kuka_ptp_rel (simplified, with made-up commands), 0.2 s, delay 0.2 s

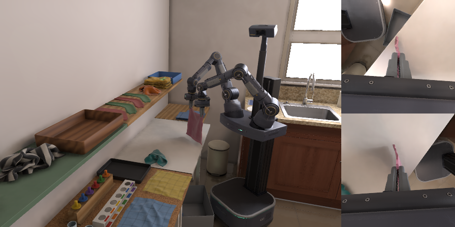R joints -99 -17 -114 118 -46 58 -69, 332 -381 1019, -1 -5 -100, -98 20 0, 3. L joints -48 58 6 77 -23 67 -36, 376 -168 1018, 2 10 -99, 98 -21 0, 3. Torso joints 593. Base. Camera 1532 1277 1670, -49 -81 -33, -86 51 1

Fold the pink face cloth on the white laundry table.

R: PTP_REL {A1 -2.90, A2 -3.74, A3 -2.28, A4 -1.20, A5 -3.84, A6 -0.15, A7 2.68}
R: GRIP(0.0)
L: PTP_REL {A1 0.52, A2 2.10, A3 -0.63, A4 -1.54, A5 -0.62, A6 -1.04, A7 -0.12}
L: GRIP(0.0)
